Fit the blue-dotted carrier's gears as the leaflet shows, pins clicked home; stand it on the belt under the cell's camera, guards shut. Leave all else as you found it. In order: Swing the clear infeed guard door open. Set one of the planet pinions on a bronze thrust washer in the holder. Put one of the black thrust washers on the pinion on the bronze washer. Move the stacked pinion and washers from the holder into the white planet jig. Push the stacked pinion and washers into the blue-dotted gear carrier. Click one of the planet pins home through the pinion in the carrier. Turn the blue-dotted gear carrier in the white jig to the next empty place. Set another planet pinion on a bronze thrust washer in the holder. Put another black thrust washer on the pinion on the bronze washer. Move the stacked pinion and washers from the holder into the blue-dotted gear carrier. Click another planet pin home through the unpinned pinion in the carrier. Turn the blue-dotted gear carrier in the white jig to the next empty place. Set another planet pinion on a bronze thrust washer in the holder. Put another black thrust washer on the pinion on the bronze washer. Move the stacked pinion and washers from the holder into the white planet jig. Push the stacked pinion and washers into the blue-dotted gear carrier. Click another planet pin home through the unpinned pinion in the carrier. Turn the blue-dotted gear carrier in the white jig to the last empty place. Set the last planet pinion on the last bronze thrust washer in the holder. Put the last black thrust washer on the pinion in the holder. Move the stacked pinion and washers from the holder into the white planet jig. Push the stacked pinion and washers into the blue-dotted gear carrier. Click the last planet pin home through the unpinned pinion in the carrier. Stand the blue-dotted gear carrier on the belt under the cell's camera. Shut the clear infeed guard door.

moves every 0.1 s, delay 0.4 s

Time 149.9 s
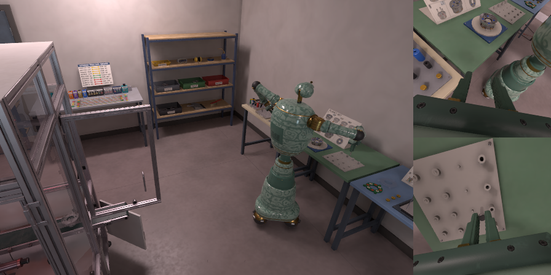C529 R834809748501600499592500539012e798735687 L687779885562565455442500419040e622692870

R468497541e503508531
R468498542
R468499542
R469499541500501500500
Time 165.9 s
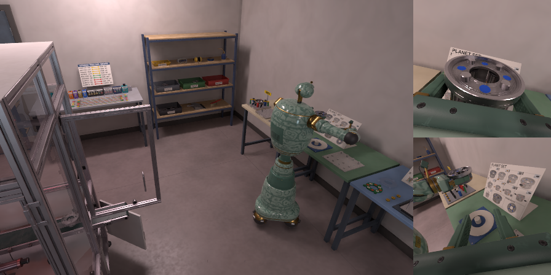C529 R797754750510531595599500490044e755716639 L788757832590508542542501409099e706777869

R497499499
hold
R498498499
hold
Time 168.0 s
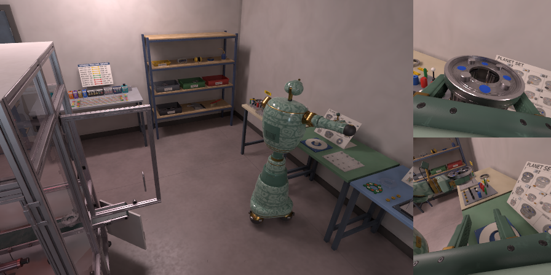C529 R781754788486531594599500514044e767716673 L752757865577507563563500422099e659777882

B478540583
B479540583
B478542586
B478541585
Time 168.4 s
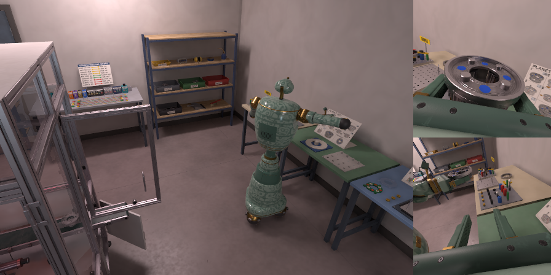C529 R756754821464531588593500538044e771716702 L709757889560507580580500440099e619777882

B478541584
B478540582
B479540582
B480539580
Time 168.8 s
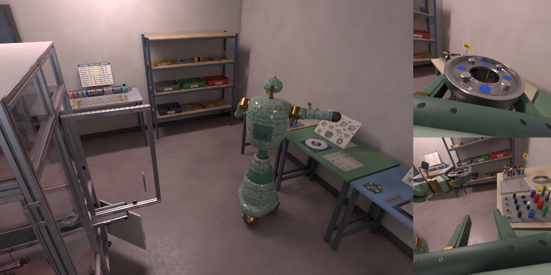C529 R727754844445531578582500557044e767716736 L667757900541507591591500459099e575777872

B480537577
B481535571
B483534568
B484531564
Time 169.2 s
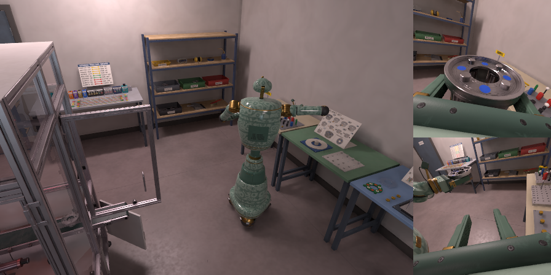C529 R684754863426531559563500578044e755716767 L611757900514507599599500486099e535777852

B486528558
B487526554
B488523547
B490520540
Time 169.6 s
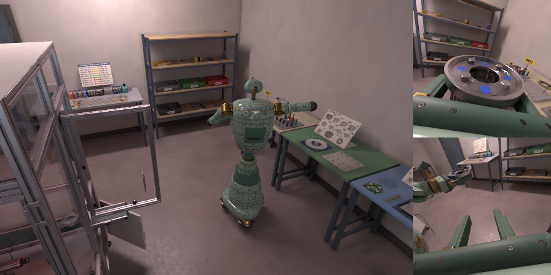C529 R648753870415531542544500590044e738716791 L568757889492507599600500508099e505777825

B492517534
B494513526
L502496500501500500500 B495510520
B497507513
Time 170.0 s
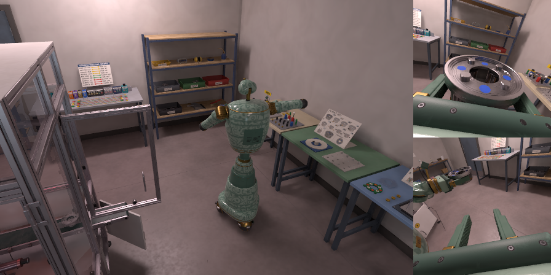C529 R621753869409531527529500596044e723716806 L539757876476507597597500524099e487777803

B499503506
B501501504
B504502507
B506504512
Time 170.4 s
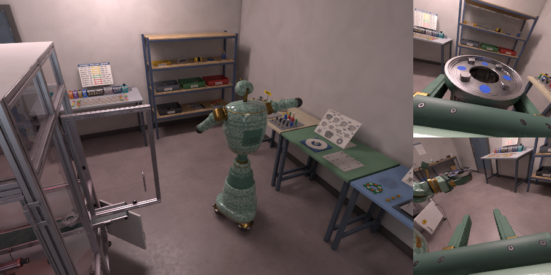C529 R607753867407531520521500598044e714716813 L525757867468507594595500532099e479777789

B508505518
B511507525
B514509530
B517510536
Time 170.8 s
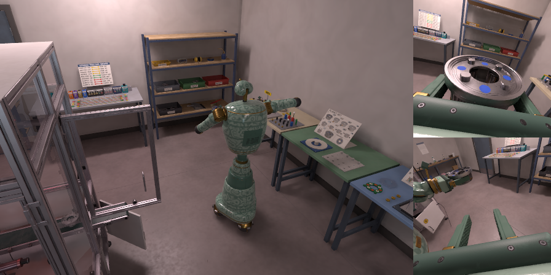C529 R604754868407531518519500598044e711716816 L522757866466507594594500534099e478777787

B519512541
B520513545
B522515550
L501495498 B524516554
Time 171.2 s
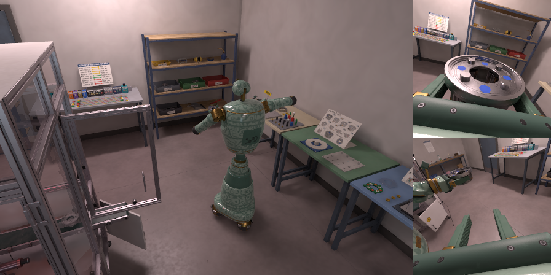C529 R592753872406531511512500599044e703716828 L510757864459507591591500541099e472777783

B526518558
B528519562
L499496498501500501500 B529520565
B530521568
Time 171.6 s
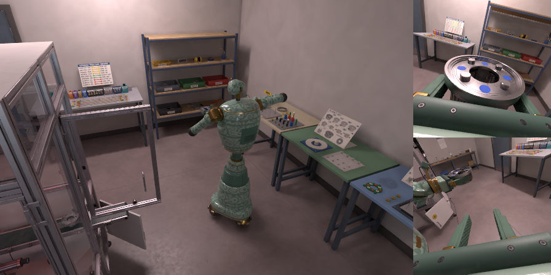C529 R569753879405531498498500600044e684716850 L489757860447508585585500553099e462777774

B531521571
B532522573
B533523573
B534524576
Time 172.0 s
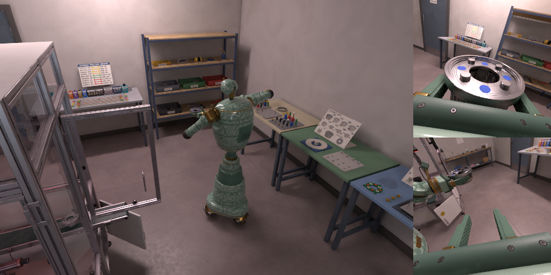C529 R536754882407531481480500598044e655716875 L460757849433508574574500567099e450777760

B534523576
B534523577
B533523575
B533524576
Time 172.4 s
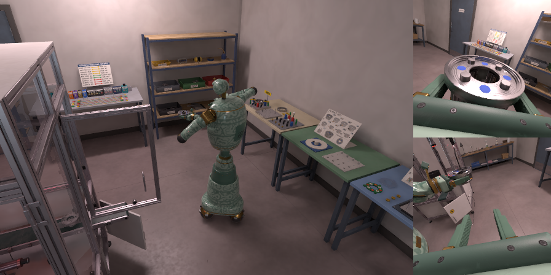C529 R497754878413531461459500591044e615716897 L431757829418507557557500582099e439777740

B533523574
B532522572
B531521569
B530520567
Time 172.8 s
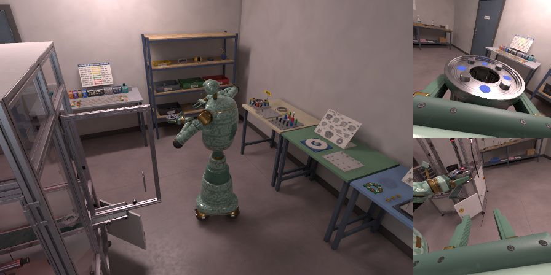C529 R462754868423531445442500581044e568716911 L407757806409508540540500592099e433777718

L503495500 B529520564
B527519562
B526518558
B524516554
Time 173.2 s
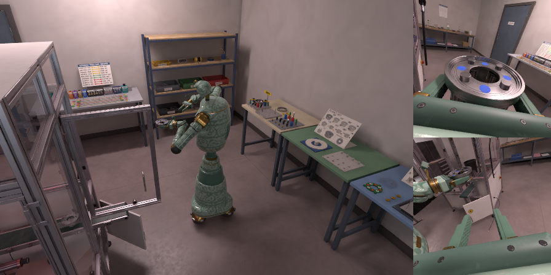C529 R424754845439531427423500564044e522716913 L386757772402508516516500599099e433777695

B523515550
B521514546
B518512541
B516510535
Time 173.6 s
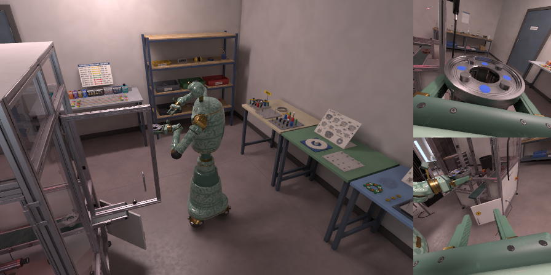C529 R400754822453531417413500549044e483716907 L375757743400508497497500600099e436777677

B513508529
B511507524
B509506519
B506504513
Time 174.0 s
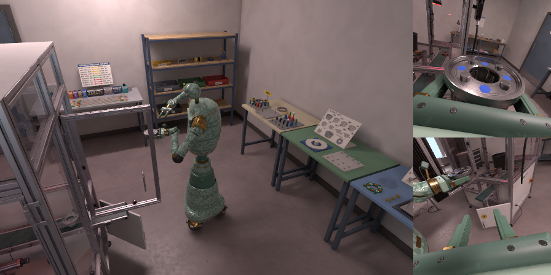C529 R384754802466531412407500536044e455716898 L371757720402508483483500599099e441777663

B503502507
hold
hold
hold
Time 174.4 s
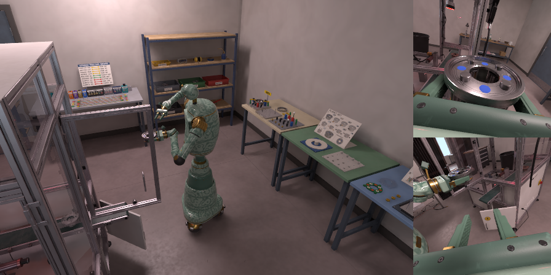C529 R377754790472531409404500529044e440716892 L371757708403507476476500597099e444777656

hold
hold
L502496501 B504496494
B511489484
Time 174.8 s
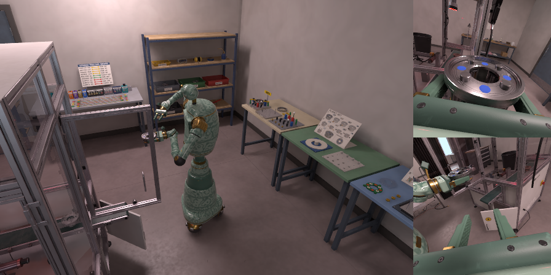C529 R376753788473531409404500528044e438716890 L371757706404507475475500597099e444777655

B517482473
B521478466
B522477465
B519479470
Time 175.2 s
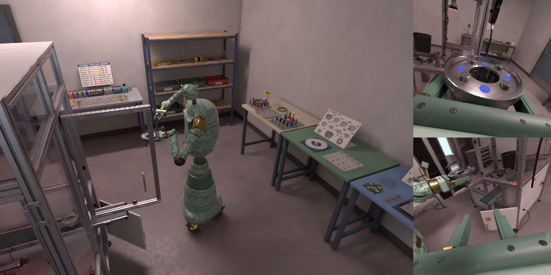C529 R376753788473531409404500528044e438716891 L371757706403507475475500597099e443777656

B513485479
B506494490
hold
hold
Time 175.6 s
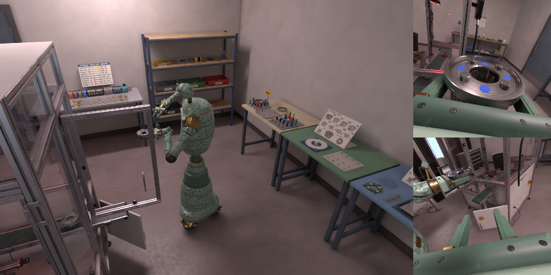C529 R368754806465531412407500537044e440716901 L355757725402508484484500599099e424777666

hold
hold
hold
hold
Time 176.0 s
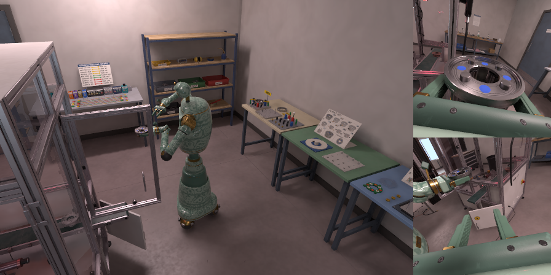C529 R367754813461531413409500541044e442716905 L350757732401507488488500599099e416777672

hold
L494495477500495501500
L486494455500489500500
L482493443500487500500
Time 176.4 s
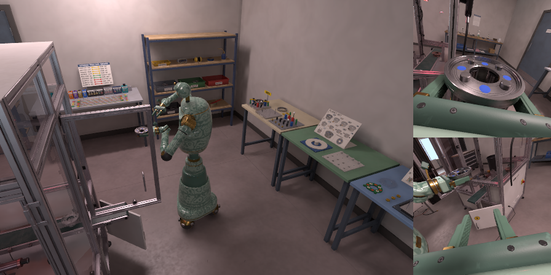C529 R366754813461531413409500541044e442716905 L350757732401507488488500599099e416777671

L483494444500487501500
L484493446500486501500
L484492447500486500500e505486481
L483491448499487500500e503484482
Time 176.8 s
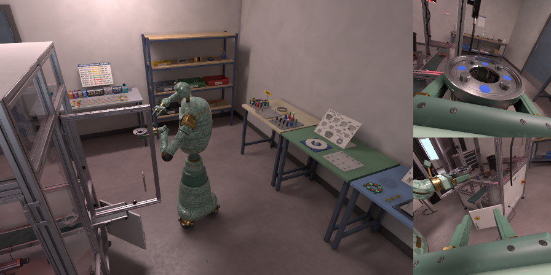C529 R367754813461531413409500541044e442716905 L347757723402508481481500598099e418775667

L481490446499487501500e501484485
L480489449500488500500e499485488
L479487452500489500500e497484490
L477484455499492501500
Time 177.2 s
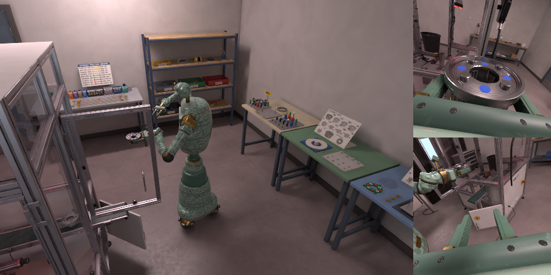C529 R367753812461531413409500541044e442716905 L339756699408510463462499593099e422770658

L475483456499496501500
L473481456500497501500
L472480457500497500500
L471479460
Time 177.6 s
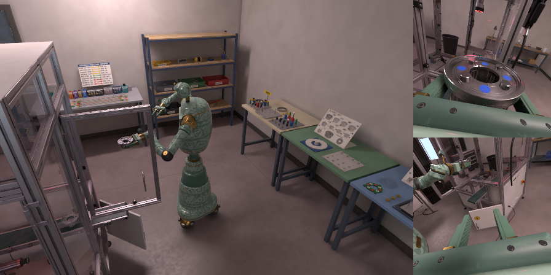C529 R367753812461531413409500541044e442716905 L329754676416512447447500585099e421763652

L471478461499498501500
L471477461499497501500
L471477461500497501500
L471477461500497501500
